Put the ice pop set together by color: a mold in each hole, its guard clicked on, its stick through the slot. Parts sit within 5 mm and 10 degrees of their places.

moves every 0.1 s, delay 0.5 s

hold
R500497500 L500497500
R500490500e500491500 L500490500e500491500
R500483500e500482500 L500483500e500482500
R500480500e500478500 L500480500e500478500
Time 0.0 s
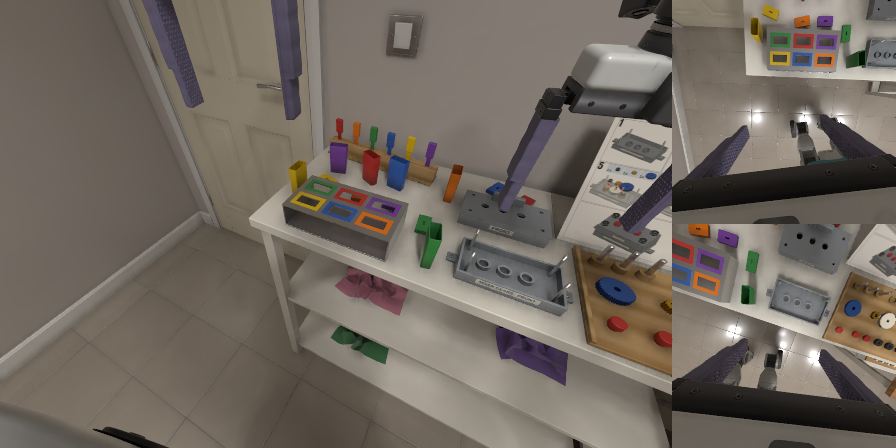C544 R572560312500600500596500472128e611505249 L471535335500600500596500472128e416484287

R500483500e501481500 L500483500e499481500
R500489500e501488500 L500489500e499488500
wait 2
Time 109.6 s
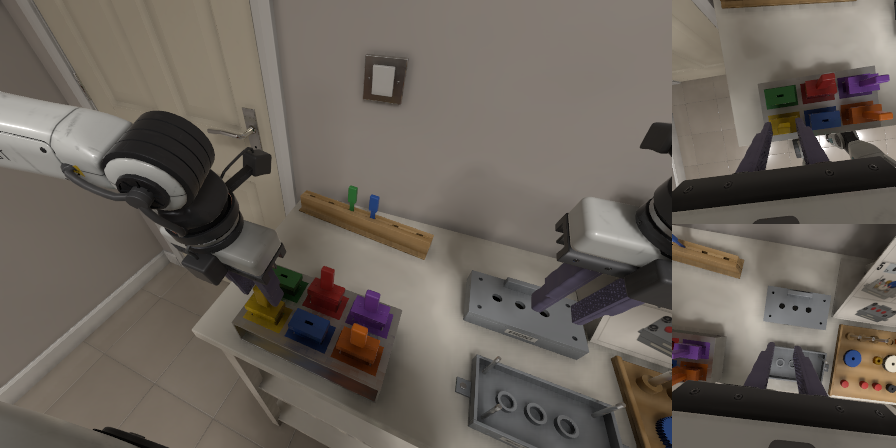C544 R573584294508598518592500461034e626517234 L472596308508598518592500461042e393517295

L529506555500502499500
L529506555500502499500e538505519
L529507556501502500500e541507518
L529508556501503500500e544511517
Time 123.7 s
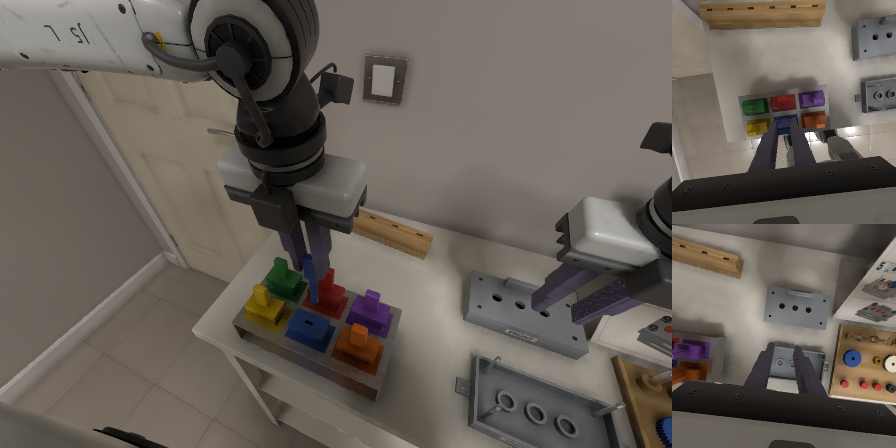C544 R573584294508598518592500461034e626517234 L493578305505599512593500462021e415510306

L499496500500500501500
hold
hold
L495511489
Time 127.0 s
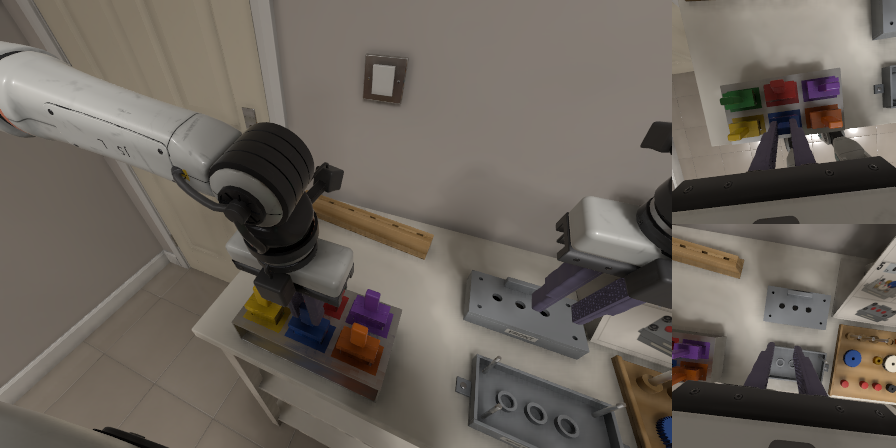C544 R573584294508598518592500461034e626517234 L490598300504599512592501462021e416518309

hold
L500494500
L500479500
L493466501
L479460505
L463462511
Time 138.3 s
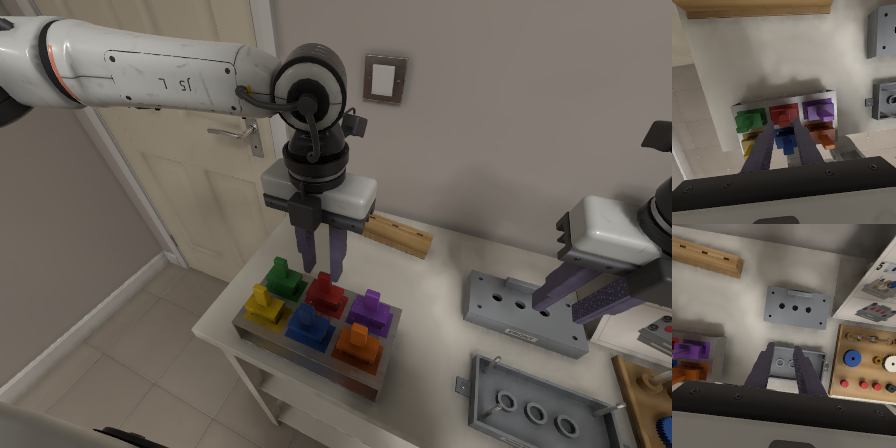C544 R573584294508598518592500461034e626517234 L495588313500600500592500461034e420516310

L479499506
hold
hold
hold
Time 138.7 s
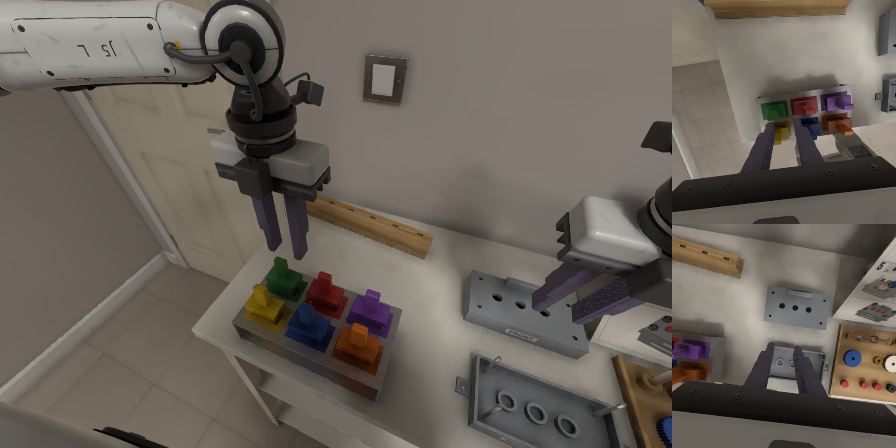C544 R573584294508598518592500461034e626517234 L480581318501600500592499461034e406516304

L518503495500500501538
L537506490
L546509487500500500500e538490518
L545511487
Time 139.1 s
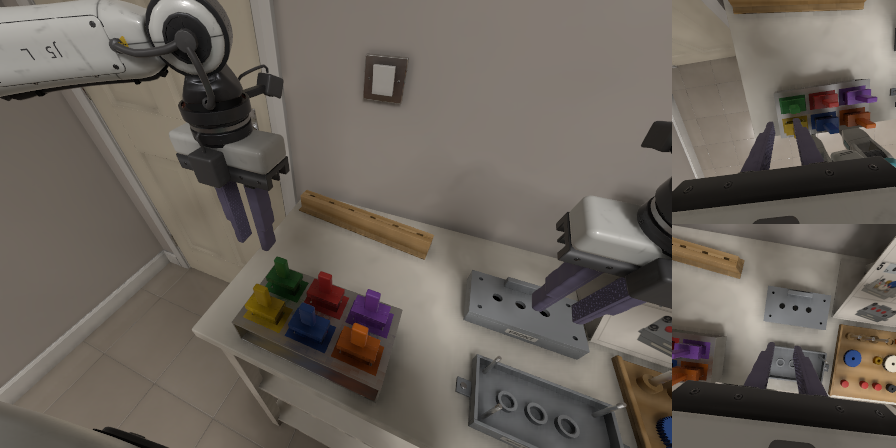C544 R573584294508598518592500461034e626517234 L470581321501600500592499461034e398519300

L538516488
L530522491
L518528495
L508532498
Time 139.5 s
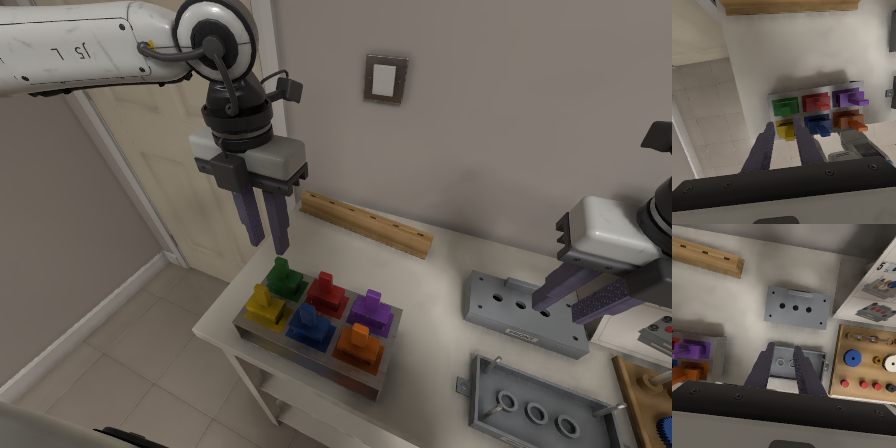C544 R573584294508598518592500461034e626517234 L478582319500600500592500461034e405517304

L502532499
L500528500
L500521500e501507502
L500514500
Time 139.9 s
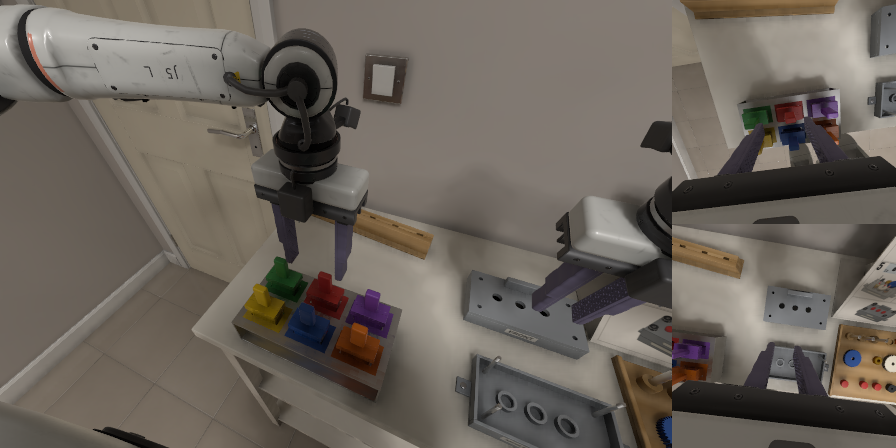C544 R573584294508598518592500461034e626517234 L494589314499600500592501461072e420516310

L500506500
hold
L500500500
hold
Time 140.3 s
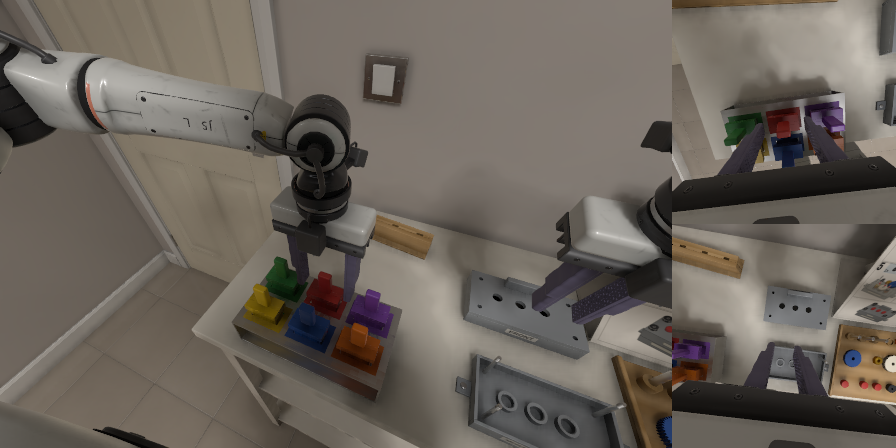C544 R573584294508598518592500461034e626517234 L497602313500600500592500461072e422523313

L500500500500500500476
hold
hold
hold
hold
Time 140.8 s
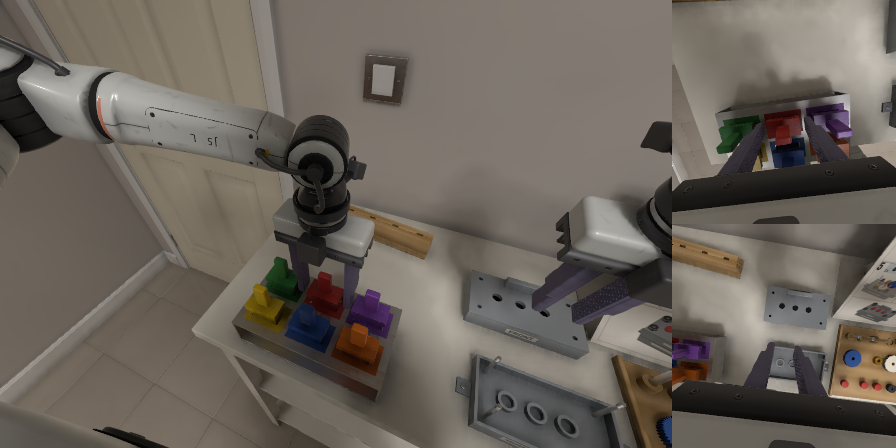C544 R573584294508598518592500461034e626517234 L497606313500600500592500461072e423524313

hold
hold
hold
hold
hold
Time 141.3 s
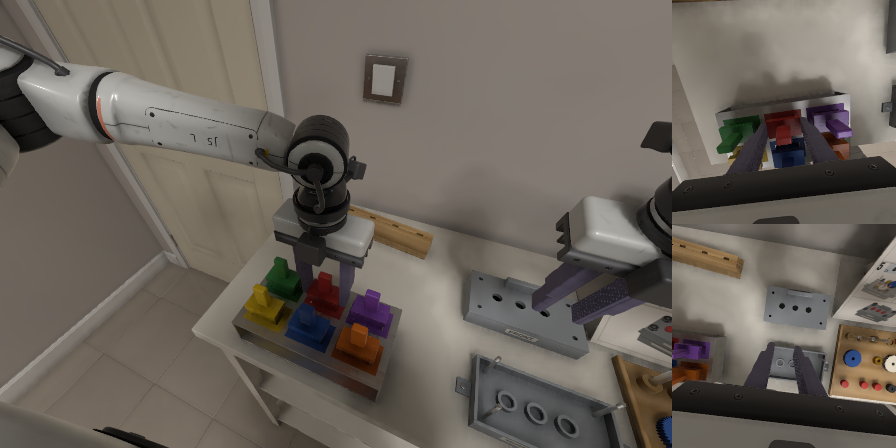C544 R573584294508598518592500461034e626517234 L497606313500600500592500461057e423524313

hold
L500497500
L500494500
L500492500
L500492500
L500494500
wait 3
L500493500
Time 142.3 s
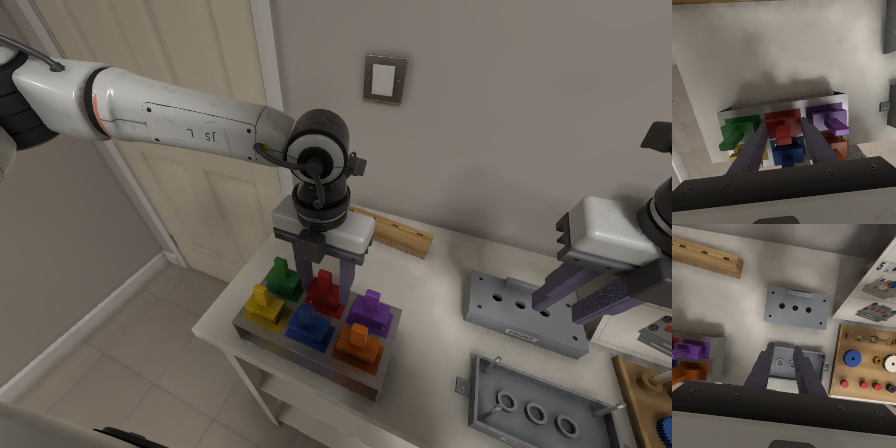C544 R573584294508598518592500461034e626517234 L497604313500600500592500461057e422523313

L500486500
L500489500
L500496500
hold
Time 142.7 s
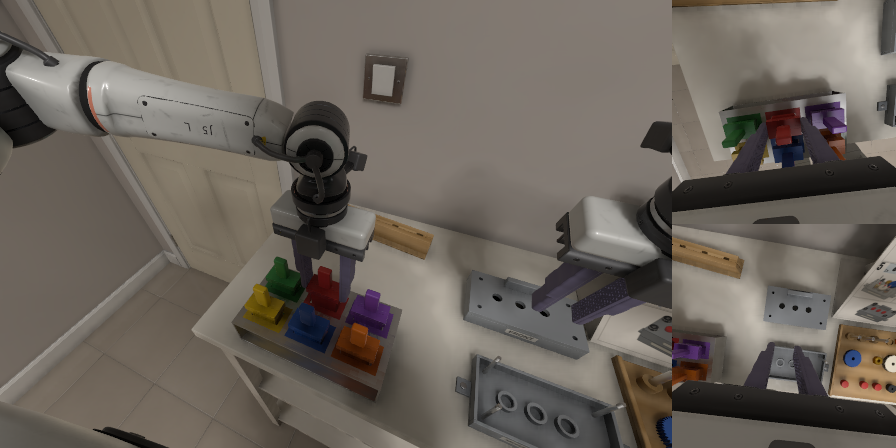C544 R573584294508598518592500461034e626517234 L497602313500600500592500461057e422522312

hold
L500511500
L500521500
L500520500
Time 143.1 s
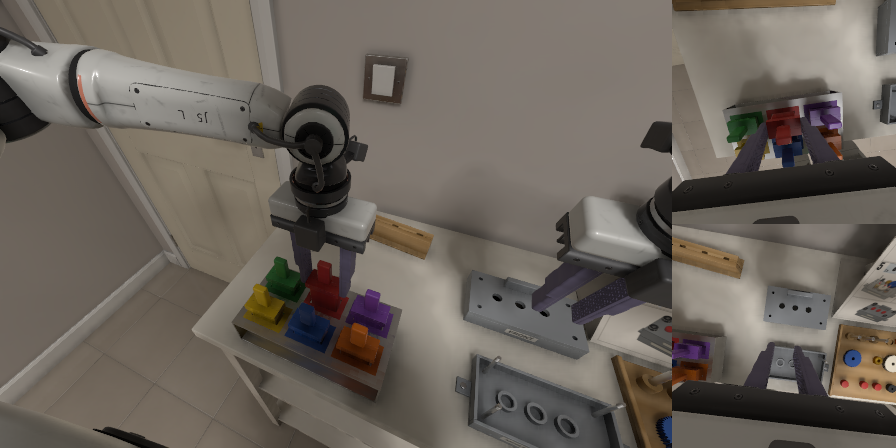C544 R573584294508598518592500461034e626517234 L496598313500600500592500461057e422521312

L500512500
L500505500
hold
hold
L500501500500500500517
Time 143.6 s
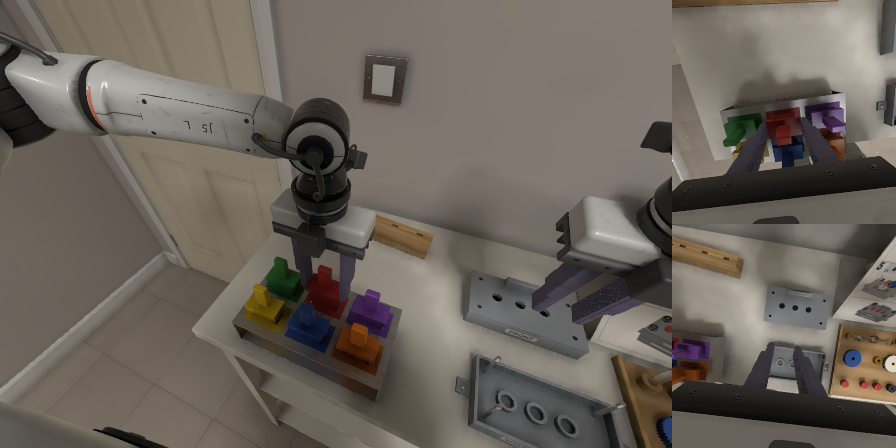C544 R573584294508598518592500461034e626517234 L496603313500600500592500461057e422523313

hold
L500500500
hold
hold
hold
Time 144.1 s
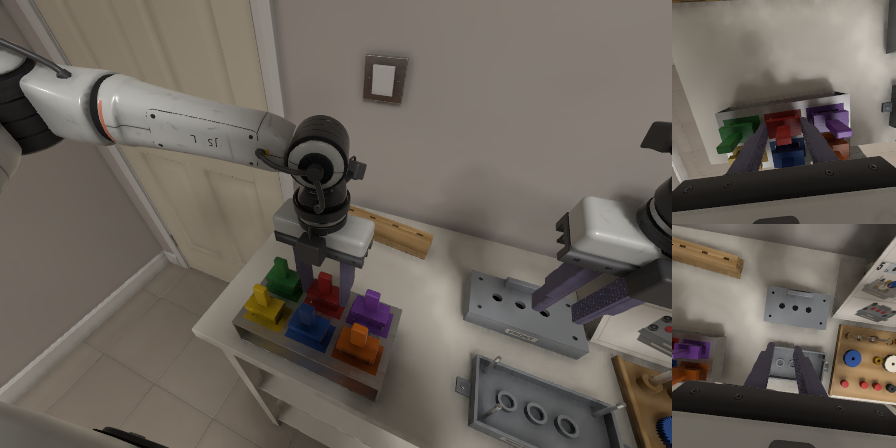C544 R573584294508598518592500461034e626517234 L497606313500600500592500461057e423524313

hold
hold
L500498500
L500486500
L500472500e498485496
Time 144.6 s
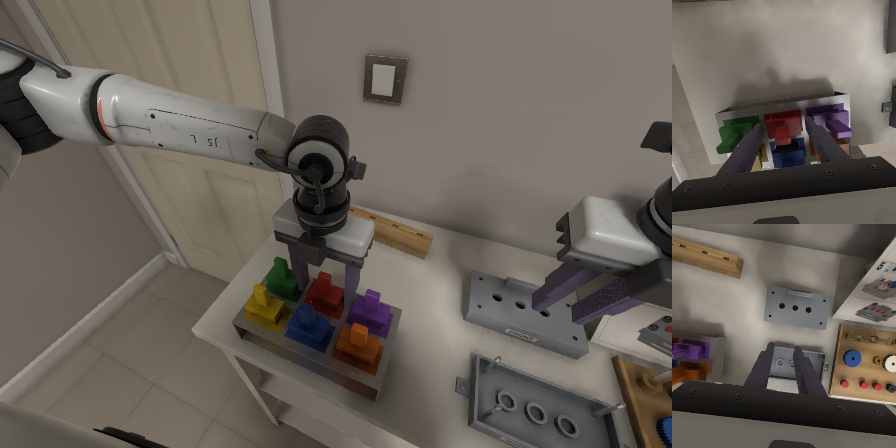C544 R573584294508598518592500461034e626517234 L497606313500600500592500461074e423524313

L500463500e498480494
L498460500e496481493
L487464504e486486491
L474471508
L462480511
L455487513
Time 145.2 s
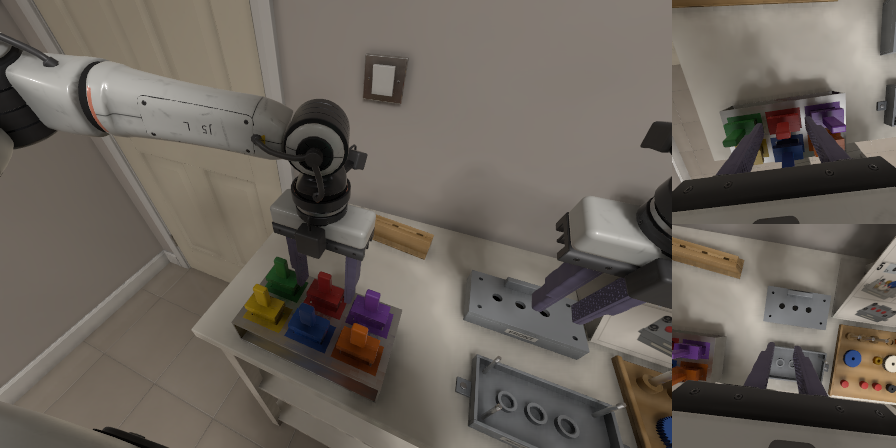C544 R573584294508598518592500461034e626517234 L497600313500600500592500461074e422521312

L454491514
L459494512e468504482
L476497507e482502489
L492499502
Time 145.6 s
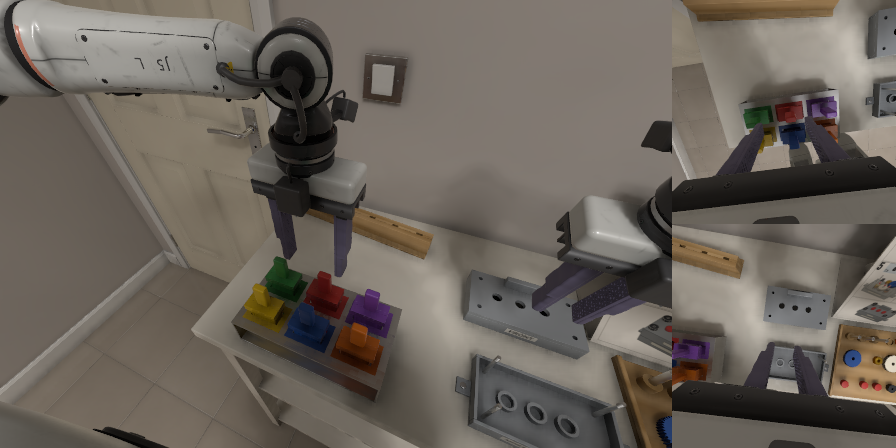C544 R573584294508598518592500461034e626517234 L491584315500600500592500461074e416515308

hold
hold
hold
hold
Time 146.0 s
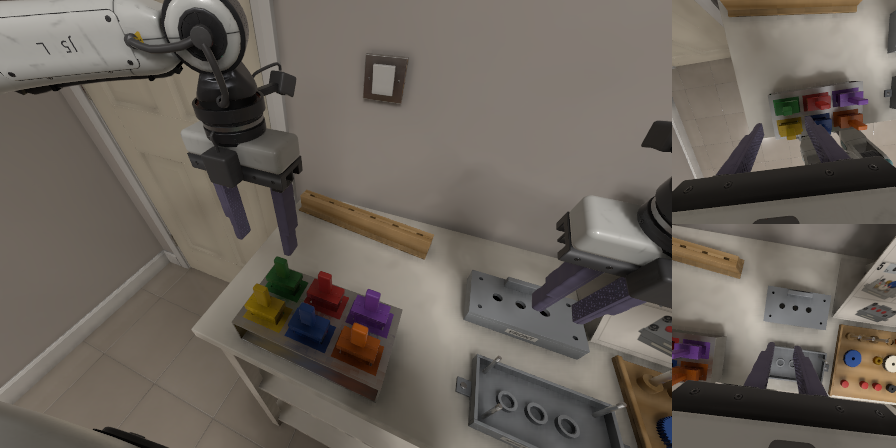C544 R573584294508598518592500461034e626517234 L472580320501600500592499461074e399518300

hold
hold
hold
hold
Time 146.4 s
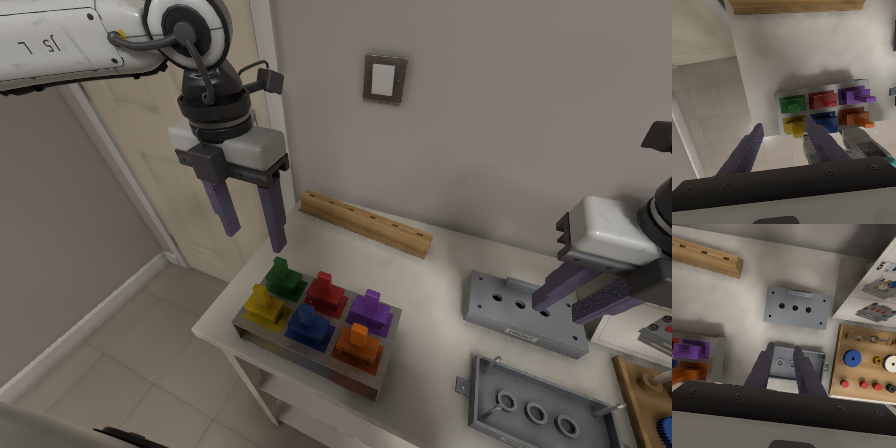C544 R573584294508598518592500461034e626517234 L470579321500600500592500461074e398518300

hold
hold
hold
hold
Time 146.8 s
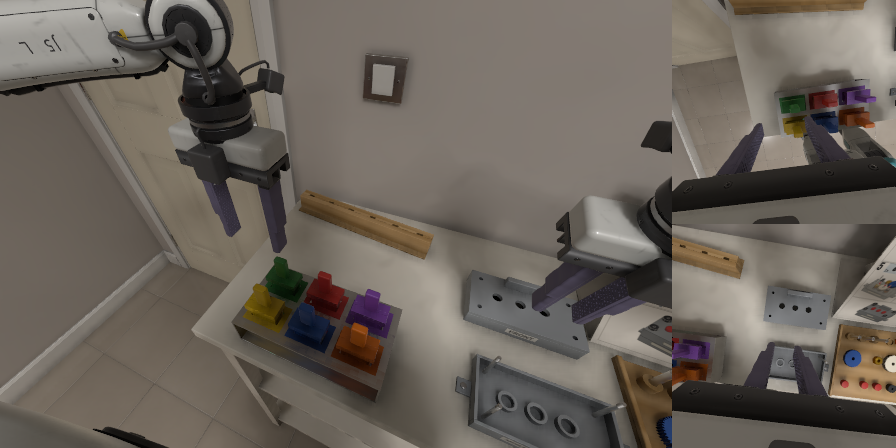C544 R573584294508598518592500461034e626517234 L470579321500600500592500461074e398518300

hold
hold
hold
hold
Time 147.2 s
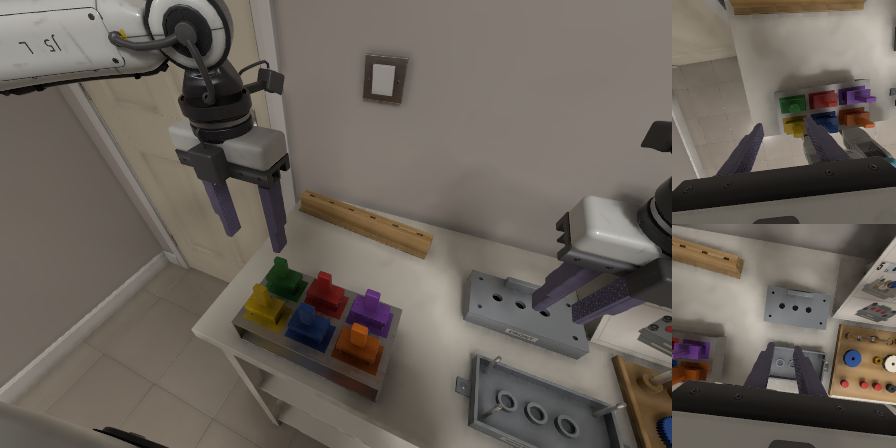C544 R573584294508598518592500461034e626517234 L470579321500600500592500461074e398518300

done
